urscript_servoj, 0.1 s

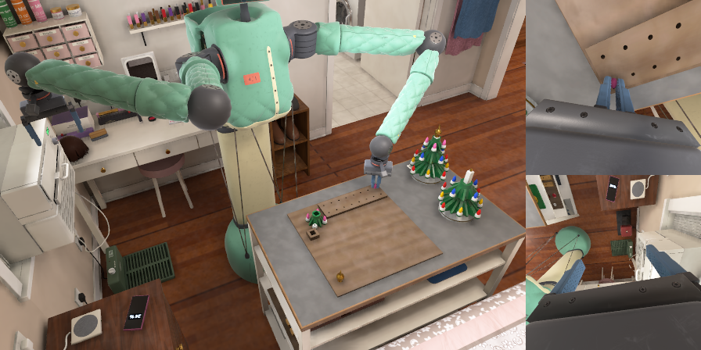R joints 103 10 68 118 69 101 48, 290 -750 1394, 0 0 -100, 0 -100 0, 110. L joints 83 62 -122 123 63 -60 28, 539 318 837, 0 0 -100, -66 -75 0, 10. Torso joints 817. Base. Camera 1425 -605 1977, -70 31 -65, 47 88 -9
servoj([1.7981, 0.1684, 1.1878, 2.0634, 1.2088, 1.7615, 0.8323]) # right
rq_move(0) # right
servoj([1.4406, 1.0794, -2.1331, 2.1451, 1.0954, -1.0517, 0.4881]) # left
rq_move(231) # left
set_torso([0.817])
set_base([0.000, 0.000, 0.0000])

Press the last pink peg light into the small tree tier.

servoj([1.4556, 1.0894, -2.1250, 2.1643, 1.1084, -1.0703, 0.4862]) # left
rq_move(255) # left
set_base([0.000, 0.000, -0.0003])
